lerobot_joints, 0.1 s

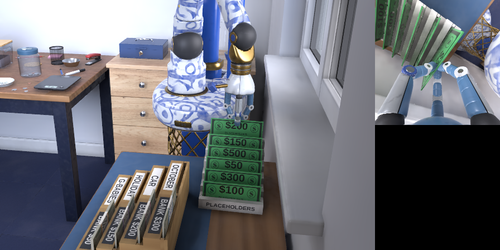R joints -26 14 18 128 -7 39 -139, 311 234 176, 0 0 -100, -99 -15 0, 0, tips 0 -10 146, 5 3 145, -5 3 145. Torso joints 528. Base. Camera 1454 405 650, -88 -25 -39, -28 96 1
{"j1.pos": -26.5, "j2.pos": 14.0, "j3.pos": 18.0, "j4.pos": 128.1, "j5.pos": -6.6, "j6.pos": 38.9, "j7.pos": -139.3, "grip.pos": 0, "thumb_x.pos": 0.0, "thumb_y.pos": -10.1, "thumb_z.pos": 145.5, "index_x.pos": 5.1, "index_y.pos": 3.0, "index_z.pos": 145.4, "middle_x.pos": -5.1, "middle_y.pos": 2.9, "middle_z.pos": 145.5, "t1.pos": 528.0, "forward.pos": 0.0, "left.pos": 0.0, "turn_left.pos": 0.0}

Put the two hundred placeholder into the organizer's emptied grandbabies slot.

{"j1.pos": -24.4, "j2.pos": 9.6, "j3.pos": 18.5, "j4.pos": 125.9, "j5.pos": -4.1, "j6.pos": 45.2, "j7.pos": -141.4, "grip.pos": 16, "thumb_x.pos": 0.0, "thumb_y.pos": 11.8, "thumb_z.pos": 131.9, "index_x.pos": -20.7, "index_y.pos": -11.5, "index_z.pos": 122.8, "middle_x.pos": 20.7, "middle_y.pos": -11.5, "middle_z.pos": 122.8, "t1.pos": 528.0, "forward.pos": 0.0, "left.pos": 0.0, "turn_left.pos": 0.0}
